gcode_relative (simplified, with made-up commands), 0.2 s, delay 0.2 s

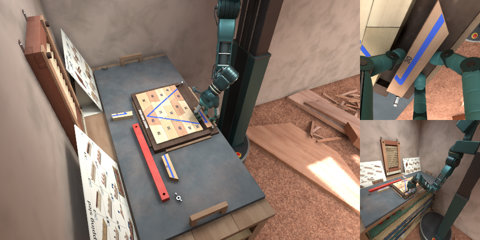R 323 305 56, 9 -3 -100, -100 -1 -9, 36, tips 0 -32 153, 21 12 151, -20 12 151. Base. Camera 752 1002 872, -27 -64 -72, -92 38 1

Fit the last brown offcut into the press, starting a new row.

G91 G1 X0.0 Y0.0 Z0.0 A0.0 B0.0 C0.0 S53.0
M100 (index) -1.1 -0.9 0.2
M100 (middle) 1.1 -0.9 0.1
